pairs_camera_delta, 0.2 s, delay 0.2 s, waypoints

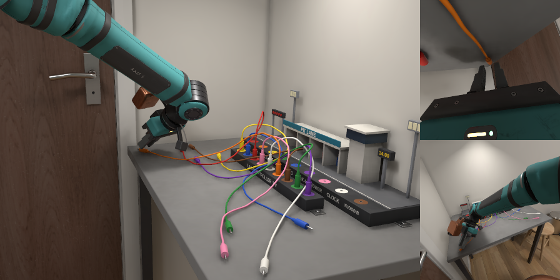R -185 9 1198, -62 50 61, -61 19 -77, 20. Camera 342, 1 -97 -25

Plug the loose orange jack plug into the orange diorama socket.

position x=+0 y=+14 z=+4 rotation rx=+2.9 ry=-1.0 rz=+3.9 grip=-20
